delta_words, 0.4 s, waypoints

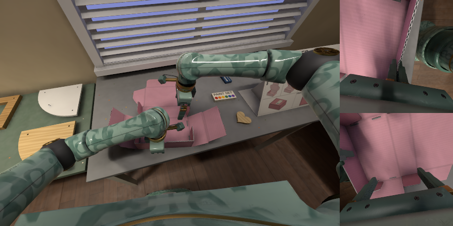R 41 448 339, -11 99 1, -4 -1 100, 110. L -43 521 184, 2 100 2, 4 2 -100, 3. Base. Head -6 56. Camera 563, 0 83 56, 100 0 0

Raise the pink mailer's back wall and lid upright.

R right 55 down 55 away 30 cw 1 tipright 6 L down 8 near 3 tipnear 1 tipleft 1 close 3 B500500500
